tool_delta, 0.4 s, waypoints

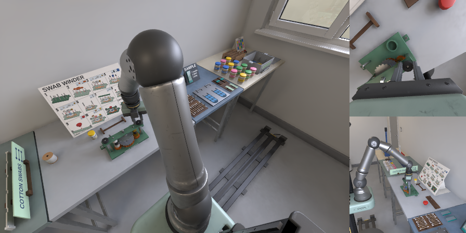R -192 561 484, 0 100 1, 98 0 20, 27. Base. Camera 675, 0 73 68, 100 0 0

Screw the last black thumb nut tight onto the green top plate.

R499500500501500596491 B500500500
